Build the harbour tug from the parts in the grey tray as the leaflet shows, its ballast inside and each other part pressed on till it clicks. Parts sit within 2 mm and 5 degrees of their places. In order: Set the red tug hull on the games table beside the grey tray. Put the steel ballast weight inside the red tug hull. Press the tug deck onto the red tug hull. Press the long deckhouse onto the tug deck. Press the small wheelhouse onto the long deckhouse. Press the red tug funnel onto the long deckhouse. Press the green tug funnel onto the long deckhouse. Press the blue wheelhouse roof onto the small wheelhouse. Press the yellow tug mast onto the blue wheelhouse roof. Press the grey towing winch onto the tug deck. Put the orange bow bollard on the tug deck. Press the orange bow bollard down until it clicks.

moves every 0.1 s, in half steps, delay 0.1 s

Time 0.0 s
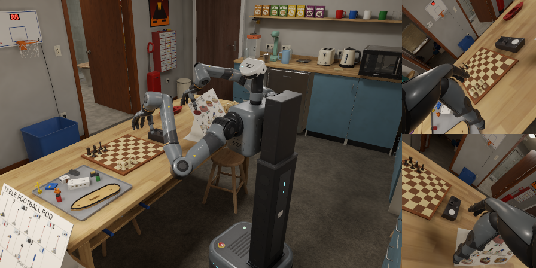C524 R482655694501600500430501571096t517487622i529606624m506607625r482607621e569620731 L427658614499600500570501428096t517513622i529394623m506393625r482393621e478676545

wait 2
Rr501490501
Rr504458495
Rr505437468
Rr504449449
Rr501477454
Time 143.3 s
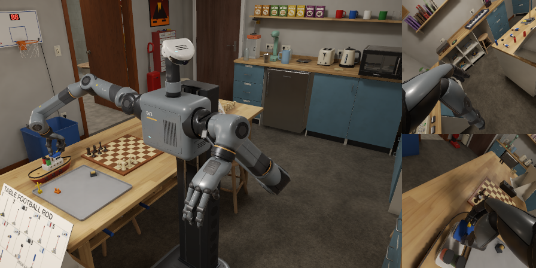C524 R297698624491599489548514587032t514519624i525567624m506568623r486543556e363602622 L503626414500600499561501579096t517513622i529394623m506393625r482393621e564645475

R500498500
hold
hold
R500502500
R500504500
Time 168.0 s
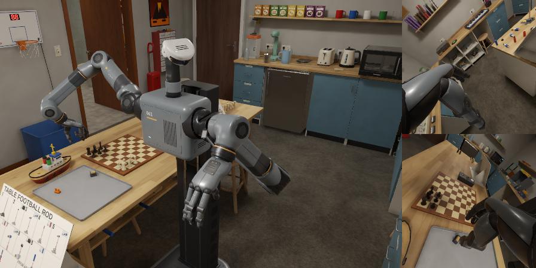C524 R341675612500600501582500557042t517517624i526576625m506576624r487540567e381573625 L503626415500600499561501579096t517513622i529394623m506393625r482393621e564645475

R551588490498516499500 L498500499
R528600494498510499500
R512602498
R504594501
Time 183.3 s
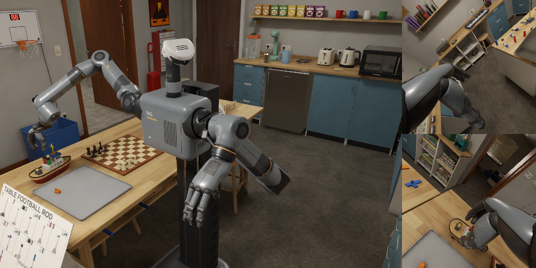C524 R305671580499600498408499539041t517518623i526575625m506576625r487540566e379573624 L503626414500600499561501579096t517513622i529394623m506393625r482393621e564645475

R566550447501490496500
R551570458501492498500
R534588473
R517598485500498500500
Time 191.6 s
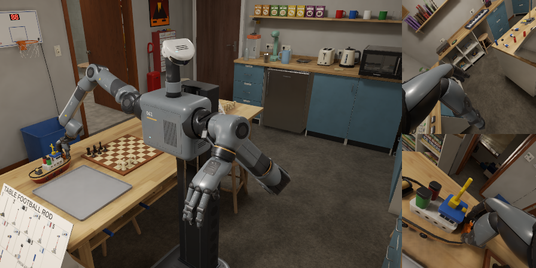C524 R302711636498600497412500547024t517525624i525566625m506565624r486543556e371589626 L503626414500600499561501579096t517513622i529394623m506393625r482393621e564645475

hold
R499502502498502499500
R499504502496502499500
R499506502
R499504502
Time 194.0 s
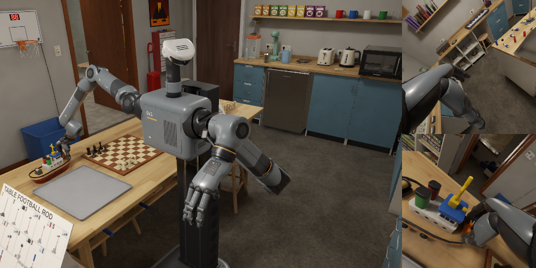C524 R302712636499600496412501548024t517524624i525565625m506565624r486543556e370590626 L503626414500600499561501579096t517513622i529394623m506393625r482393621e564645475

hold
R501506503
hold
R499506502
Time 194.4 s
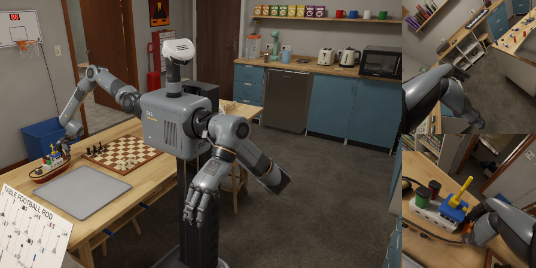C524 R302712636498600496412501548024t516524624i525565625m506565624r486543556e370590626 L503626414500600499561501579096t517513622i529394623m506393625r482393621e564645475

hold
hold
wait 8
R501504498t501507499i500496499m500499500
R501502498t501500500i500499500m500499500
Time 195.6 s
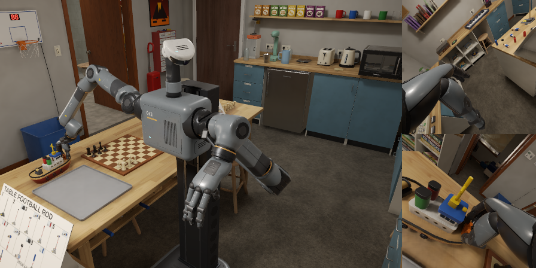C524 R302712637499600496412501548024t516524624i525565625m506565624r486543556e370590626 L503626414500600499561501579096t517513622i529394623m506393625r482393621e564645475

Rt500499500i500501500m500501500
Rt500499500i500502500m500502500
Rt500499500i500503500m500503500
Rt500497500i500503500m500504501
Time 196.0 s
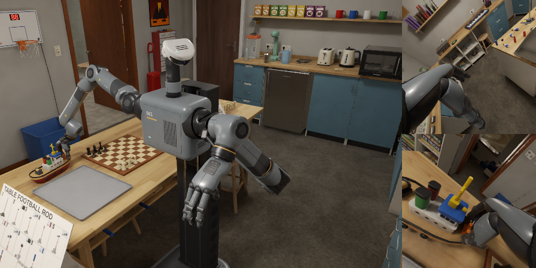C524 R302712636499600495412501548027t516523624i525567625m506566624r486543556e370590626 L503626414500600499561501579096t517513622i529394623m506393625r482393621e564645475

Rt500495500i500503500m500506501
Rt500494500
Rt499494500m500506501
Rt499494500m500506501
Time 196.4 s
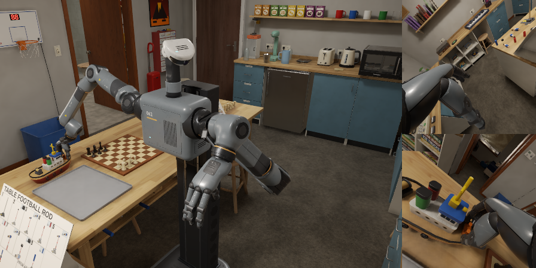C524 R302712636499600495412501548031t517522623i526570625m506568623r486543556e370590626 L503626414500600499561501579096t517513622i529394623m506393625r482393621e564645475

Rt499494500m500506501
Rt499493500m500506501
R501500503m500506502
R501488503t498493500
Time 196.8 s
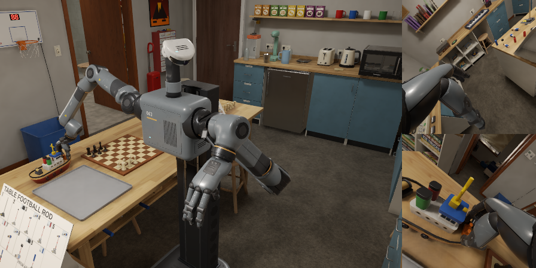C524 R302712636499600495412501548033t517520623i526570625m506570623r486543556e370590626 L503626414500600499561501579096t517513622i529394623m506393625r482393621e564645475

R501474503m500505502
R496468505t500502501i500502500m500501501r500499502
R493472506502500501500t501506501m500498500r500498506 L500500500
R486482507504500500500t502506500m500497499r500497506 L500500500
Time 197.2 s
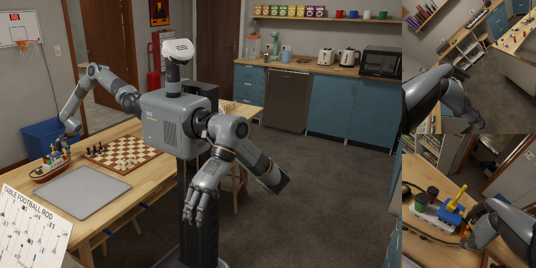C524 R302707637499600496412501548041t515516624i526571625m506575625r487542557e372586627 L503626414500600499561501579096t517513622i529394623m506393625r482393621e564645475

R479494509505500498500t501504500r500498506 L500500500
R478500513505500498500r500500505
R482500512r500500504
R490500509502500501500
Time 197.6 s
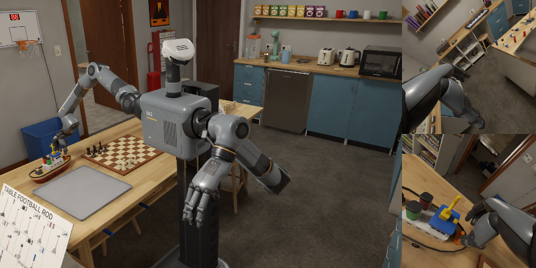C524 R298706639500600499412501548035t516521624i526572625m506572624r487540565e371587626 L503626414500600499561501579096t517513622i529394623m506393625r482393621e564645475

R497498503502500501500
hold
hold
hold
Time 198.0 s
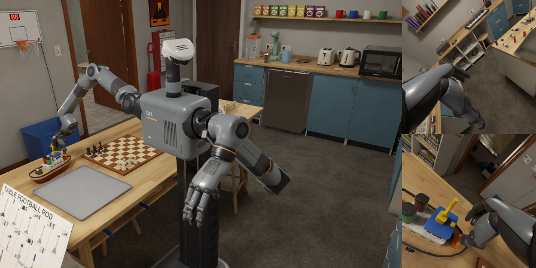C524 R297705640500600500412500548035t516521624i526572625m506572624r487540567e371588626 L503626414500600499561501579096t517513622i529394623m506393625r482393621e564645475

R500506500
R500510500
R501512498
R501510498
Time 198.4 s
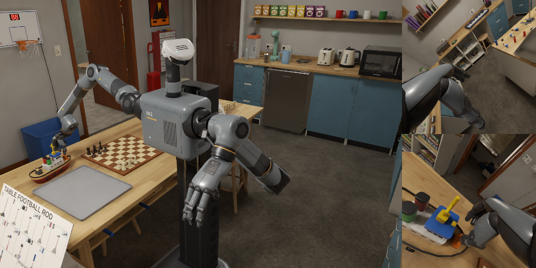C524 R297707640500600500412500548035t516521624i526572625m506572624r487540567e371589626 L503626414500600499561501579096t517513622i529394623m506393625r482393621e564645475

R500508500
R499508502
R499512502
R499514502t500499500
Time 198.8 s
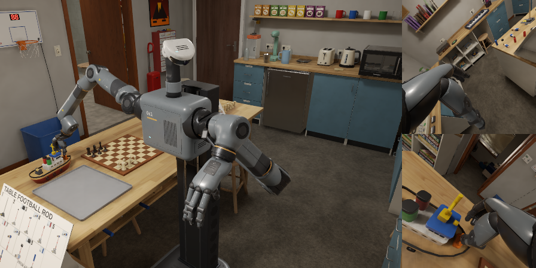C524 R297708640500600500412500548033t517522623i526572625m506572624r487540567e370590626 L503626414500600499561501579096t517513622i529394623m506393625r482393621e564645475

R500518500
R500520500
R499524502
R499524502t501496501
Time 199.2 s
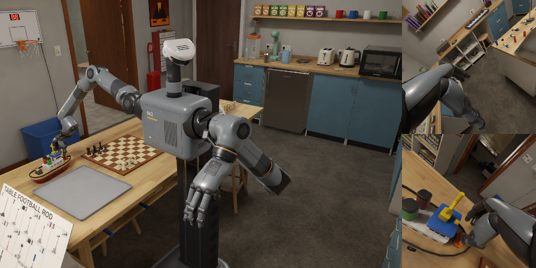C524 R297709640500600500412500548032t516524623i526572625m506572624r487540567e370590626 L503627414500600499561501579096t517513622i529394623m506393625r482393621e564645475

R499524502
Rt501494501
hold
Rt501493502
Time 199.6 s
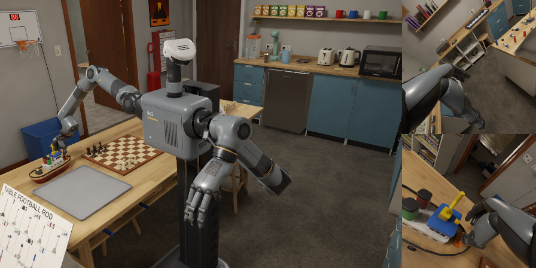C524 R297709640500600500412500548031t517525622i526572625m506572624r487540567e370591626 L504627414500600499561501579096t517513622i529394623m506393625r482393621e564645475

Rt501492502
R497512501
R497500501t501491502
R496488500
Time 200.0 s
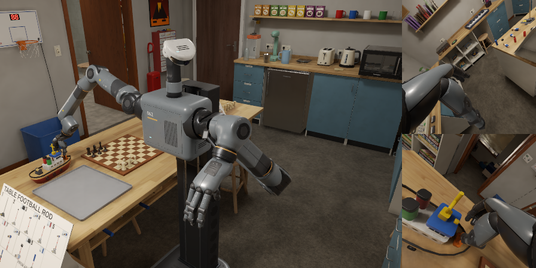C524 R297708640500600500412500548033t517523624i526572625m506572624r487540567e370590626 L503626414500600499561501579096t517513622i529394623m506393625r482393621e564645475

R498478499t500492501
R500472500
R500476500t499502499
Rt499505499
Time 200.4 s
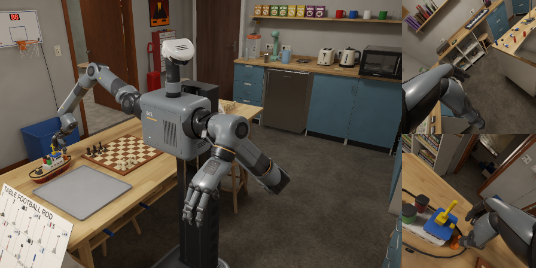C524 R297703640500600500412500548040t517516624i526572625m506572624r487540567e372586626 L503626414500600499561501579096t517513622i529394623m506393625r482393621e564645475

Rt499505499
hold
R500500500
hold
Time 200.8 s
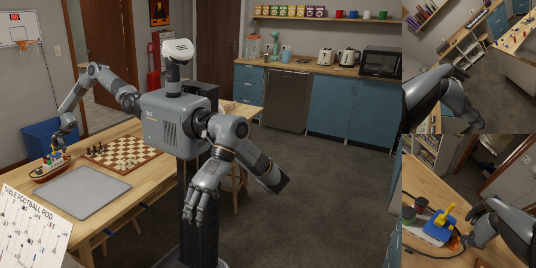C524 R296704640500600500412500548035t516521624i526572625m506572624r487540567e372586626 L503626415500600499561501579096t517513622i529394623m506393625r482393621e564645475

hold
hold
hold
R499480502
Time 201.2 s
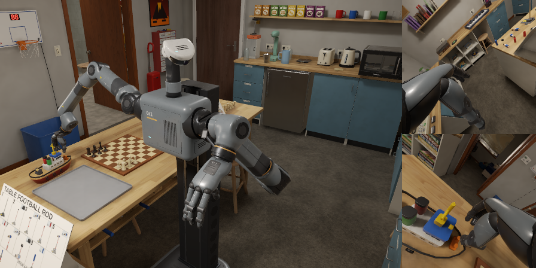C524 R297703640500600500412500548035t516521624i526572625m506572624r487540567e372586626 L503626414500600499561501579096t517513622i529394623m506393625r482393621e564645475

R500456500t500498500i500503499m500503500
R500434500t500492500i501508499m500509500
R503420499t500487500i501513500m500514500
R504412501t500483500i502516500m500517500e550454515
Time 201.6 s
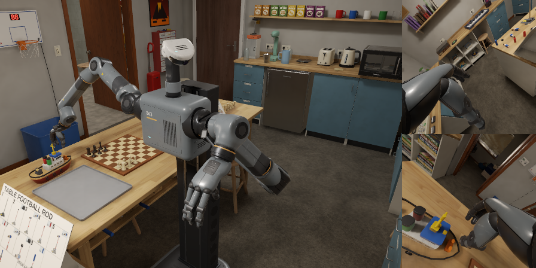C524 R296690640500600500412500548050t516514624i527580624m506580624r487540567e378578627 L503626414500600499561501579096t517513622i529394623m506393625r482393621e564645475

R510416502t500482500i502517500m500517500e554460517
R524430505t500482499i502517500m500517500e554462511
R541448510t501484498i501512500m500515500e554464506
R549472511i501507499m500510500e545468505
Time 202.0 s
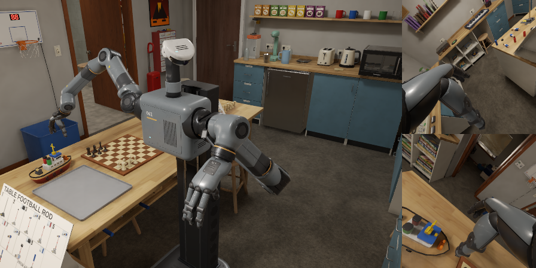C524 R302675641500600500412500548095t516491623i529602625m506602625r487540567e390569629 L503626414500600499561501579096t517513622i529394623m506393625r482393621e564645475

R551492512i500504499e534476501
R541500510t500499500e524484499
R529502507e518490498
R514502503e508494501
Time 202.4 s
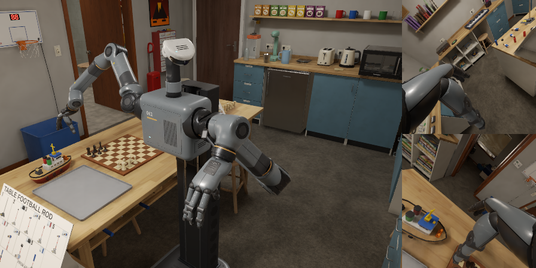C524 R311673643500600500412500548096t517487622i529606623m506607625r487540567e396565629 L503626414500600499561501579096t517513622i529394623m506393625r482393621e564645475

Re502500501
R500500500
hold
hold
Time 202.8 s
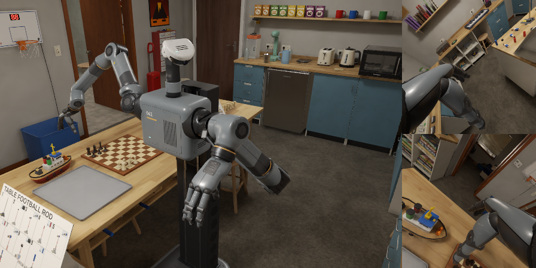C524 R311673643500600500412500548096t517487622i529606623m506607625r487540567e396564629 L503626414500600499561501579096t517513622i529394623m506393625r482393621e564645475

hold
hold
hold
hold
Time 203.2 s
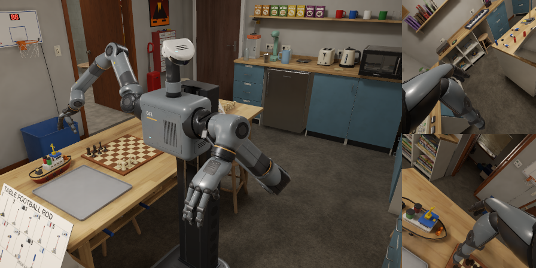C524 R311673643500600500412500548096t517487622i529606623m506607625r487540567e396564629 L503626414500600499561501579096t517513622i529394623m506393625r482393621e564645475

hold
hold
hold
hold
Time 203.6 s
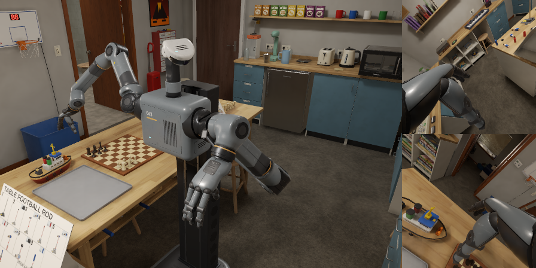C524 R311673643500600500412500548096t517487622i529606623m506607625r487540567e396564629 L503626414500600499561501579096t517513622i529394623m506393625r482393621e564645475

done
